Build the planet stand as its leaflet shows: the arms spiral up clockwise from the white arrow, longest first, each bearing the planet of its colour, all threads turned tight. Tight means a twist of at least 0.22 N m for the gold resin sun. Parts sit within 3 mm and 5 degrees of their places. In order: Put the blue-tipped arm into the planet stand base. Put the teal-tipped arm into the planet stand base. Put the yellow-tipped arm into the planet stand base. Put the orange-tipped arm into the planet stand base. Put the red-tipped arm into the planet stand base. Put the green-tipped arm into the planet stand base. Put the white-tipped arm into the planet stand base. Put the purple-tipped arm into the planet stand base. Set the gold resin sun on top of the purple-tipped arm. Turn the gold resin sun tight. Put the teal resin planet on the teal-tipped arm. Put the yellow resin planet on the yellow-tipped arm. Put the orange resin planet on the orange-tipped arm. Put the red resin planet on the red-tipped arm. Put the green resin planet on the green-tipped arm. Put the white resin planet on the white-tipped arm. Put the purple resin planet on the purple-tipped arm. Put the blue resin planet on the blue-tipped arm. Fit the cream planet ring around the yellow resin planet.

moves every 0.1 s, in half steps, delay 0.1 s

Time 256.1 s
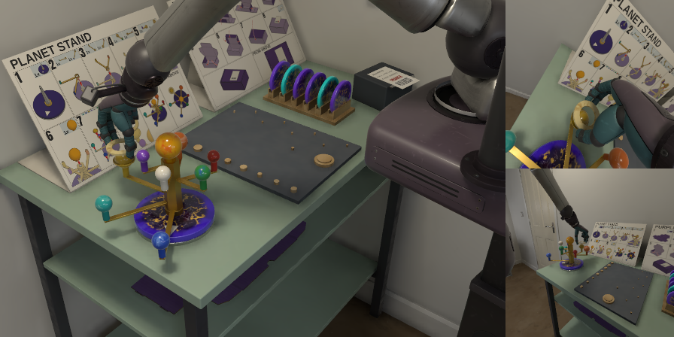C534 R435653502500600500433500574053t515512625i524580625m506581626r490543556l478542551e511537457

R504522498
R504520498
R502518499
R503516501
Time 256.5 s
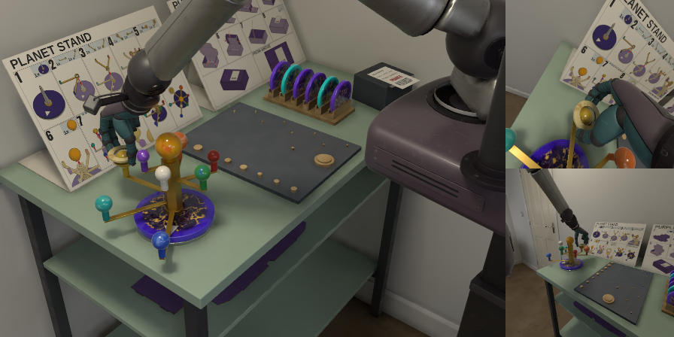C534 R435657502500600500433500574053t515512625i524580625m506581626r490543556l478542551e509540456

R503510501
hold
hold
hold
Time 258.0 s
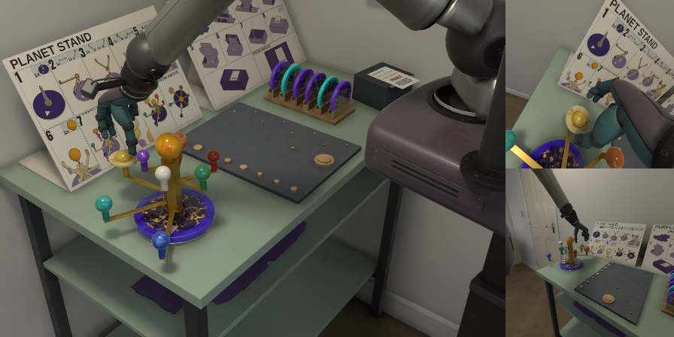C534 R435647502500600500433500574071t515504625i524590626m506590626r490541561l478540556e513533458

R503426501500500500500r500500503
R503452501
Rr500499501l501500501
R504490500
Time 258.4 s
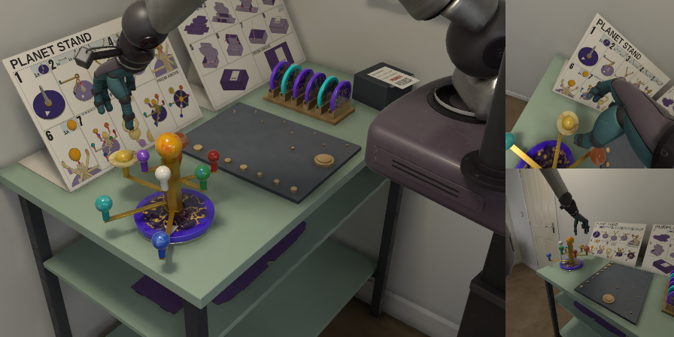C534 R435635502500600500433500574071t515504625i524590626m506590626r490541564l478540558e519525460

Rr500499501l500499501
Rl500499501
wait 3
R513486489501496497500
R526474476505492491500
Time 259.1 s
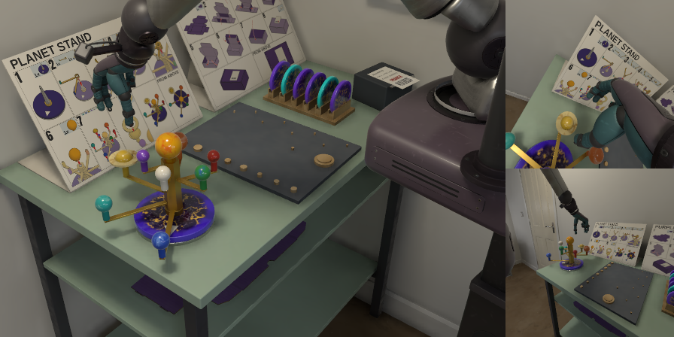C534 R435634502500600500433500574071t515504625i524590626m506590626r490540566l479539560e519524460

R551472453512478479500
R572478429520466464500e536462474
R592490411531454454500e539464457
R604496398537450449500e539470439
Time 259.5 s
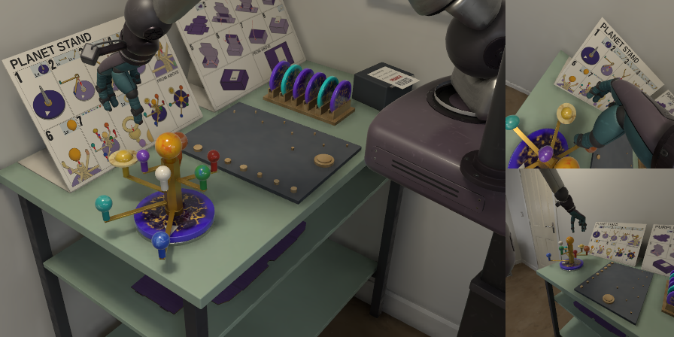C534 R441630497509599505427503568071t515504625i524590626m506590626r490540566l479539560e524520458

R610502393544448449500e538478419
R614506391548448452500
R617516389552450457500
R619532389553454463500
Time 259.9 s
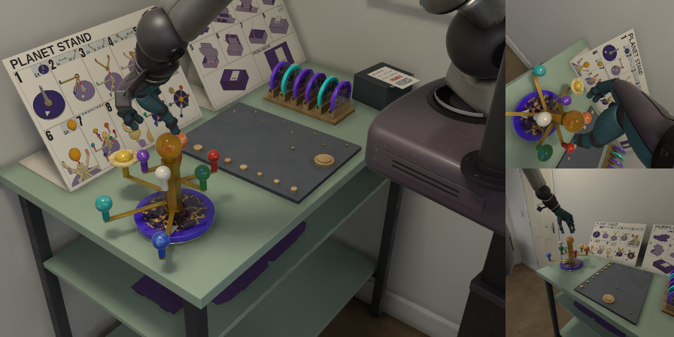C534 R458630481530590532413512547071t515504625i524590626m506590626r490540566l479539560e530515446

R608562403547462473500
R590590420536474482500
R565602446522484489500
R544600467
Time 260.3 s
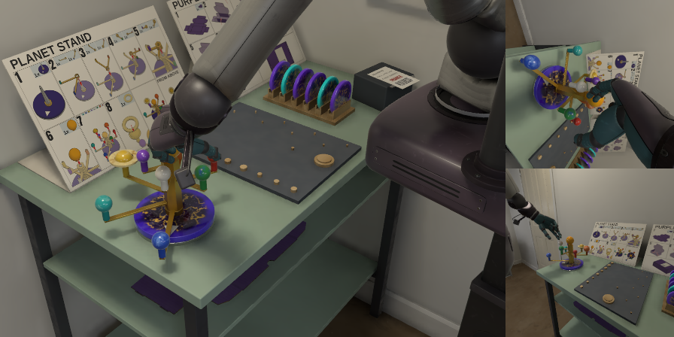C534 R475637466533572561406517531071t515504625i524590626m506590626r490540566l479539560e534519428

R534582497
R531564518
R526548530
R521536530
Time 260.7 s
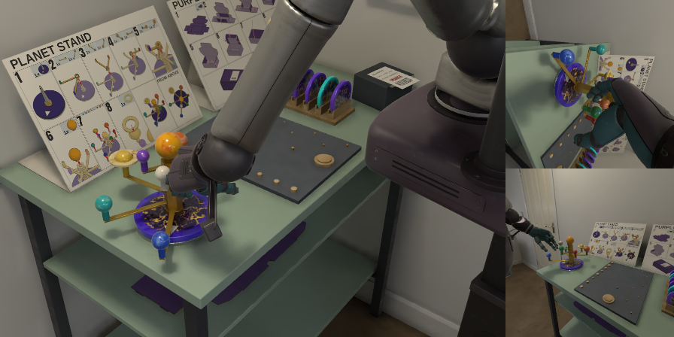C534 R482652463533568565406518528071t515504625i524590626m506590626r490540566l479539560e530529418

R513522522
hold
hold
R504500503
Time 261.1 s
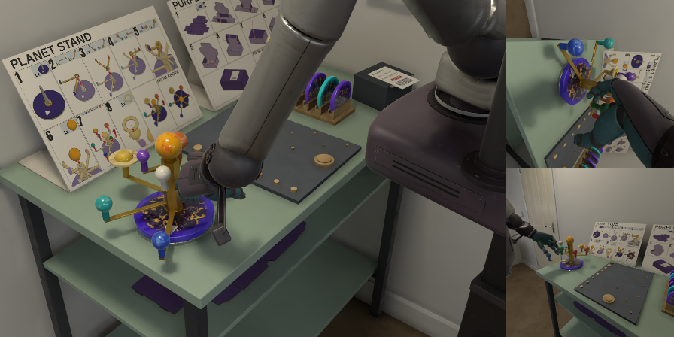C534 R484656467533568565406518528071t515504625i524590626m506590626r490540566l479539560e529533416

hold
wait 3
R506498504
R508498507
R508498507
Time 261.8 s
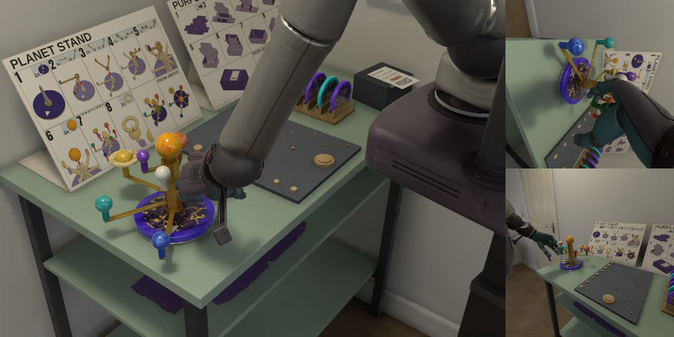C534 R484656467533569565406518528071t515504625i524590626m506590626r490540566l479539560e529533416

R507500505
R504500505
R504500505m500499500
R505500506
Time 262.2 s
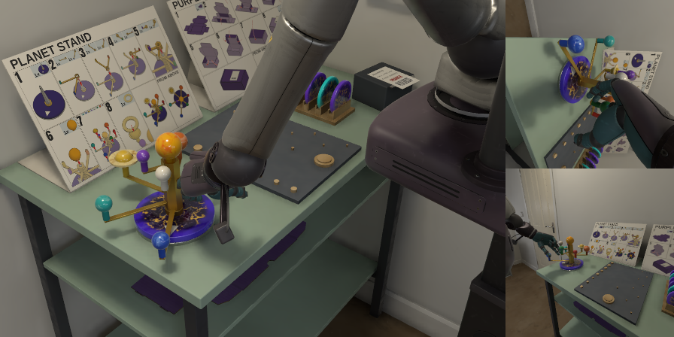C534 R485656468533569565406518528072t515504625i524590626m507591626r490540566l479539560e529533416

hold
R505500506m499498500
hold
R505498506
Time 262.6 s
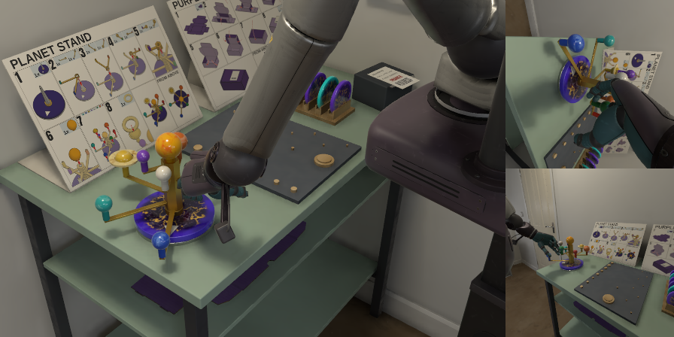C534 R485656468532569565406518528072t515504625i524590626m507591625r490540566l479539560e529533416

R505498506m498498500
hold
R505500506
hold
Rm498497500
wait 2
R504498503
R502498499
R497498495m498496500
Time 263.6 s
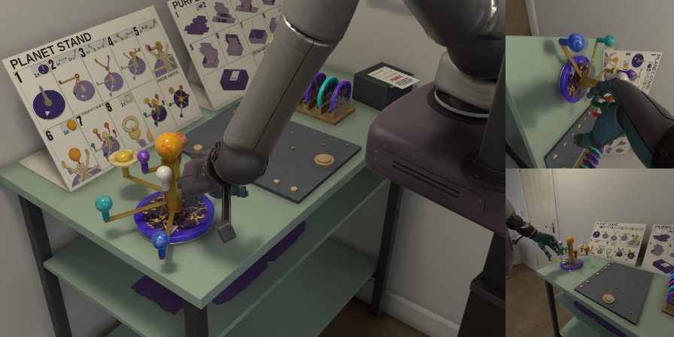C534 R485656469532569565406518527072t515504625i524590626m507591625r490540566l479539560e529533416

R496496491
R490486480
R490470469
R493442454494500501500m500501500
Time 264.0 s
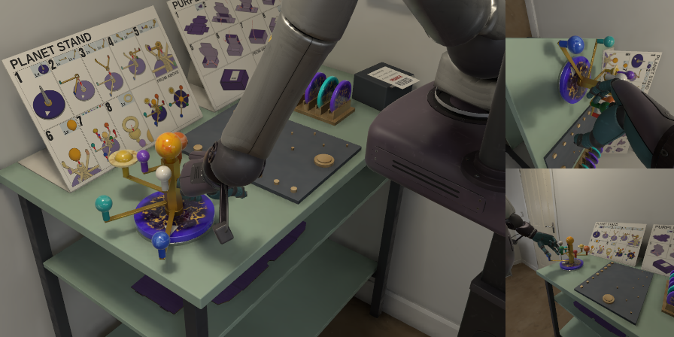C534 R484656467533569565406519528070t515504625i524590626m505588625r490540566l479539560e529533416

R501416444487500502500m501503500
R514400442481500502500
R525396446477500502500
R527408456479500502500
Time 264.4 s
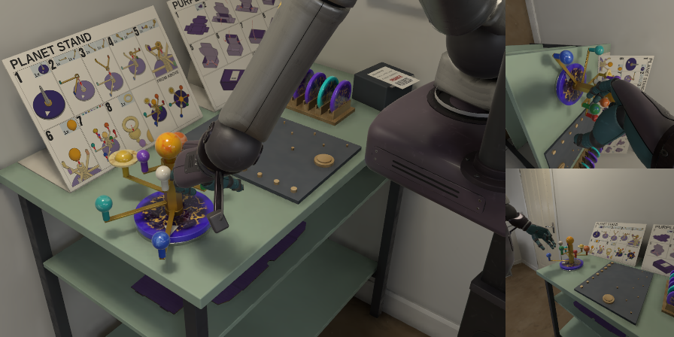C534 R484645459532572561406519527071t515504625i524590626m506589625r490540566l479539560e535522421

R525424465481500502500
R516450479
hold
R505490496497500499500
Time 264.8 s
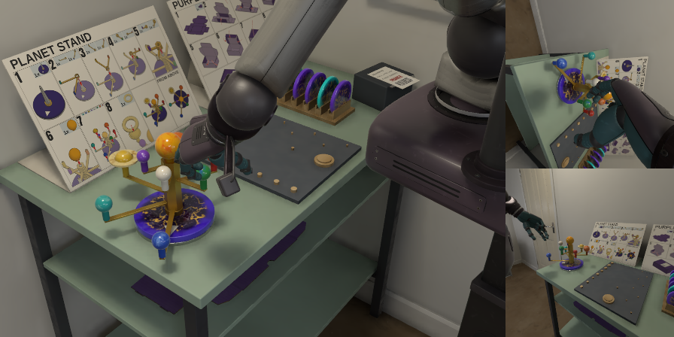C534 R487633453531579553405520525071t515504625i524590626m506590625r490540566l479539560e545510430

hold
R503498501
hold
hold
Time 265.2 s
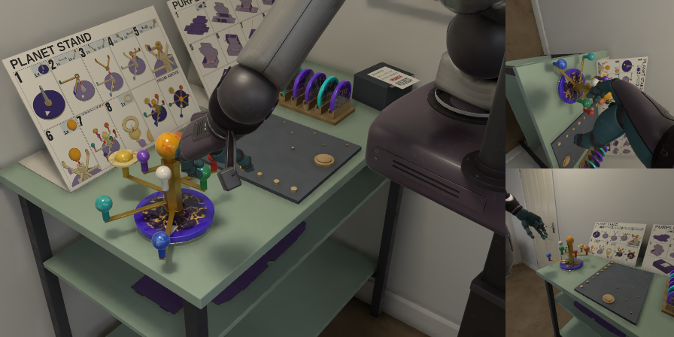C534 R488632452531579553405521525071t515504625i524590626m506590625r490540566l479539560e546509431

hold
hold
hold
hold
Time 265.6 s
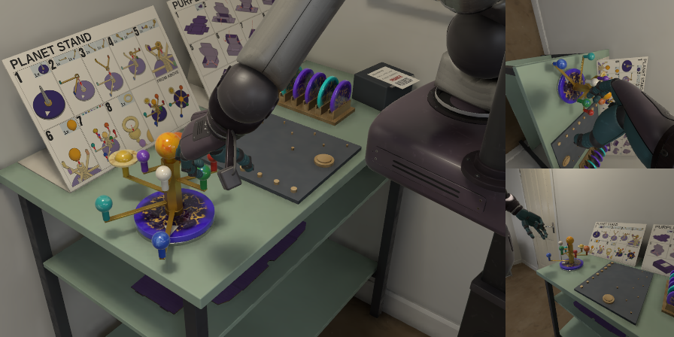C534 R488631452531579552405521525071t515504625i524590626m506590625r490540566l479539560e546509431

hold
hold
hold
hold
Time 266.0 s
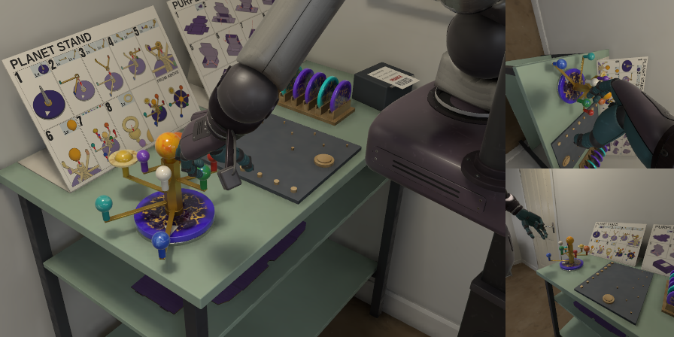C534 R488631452531579552405521525071t515504625i524590626m506590625r490540566l479539560e546509431

done
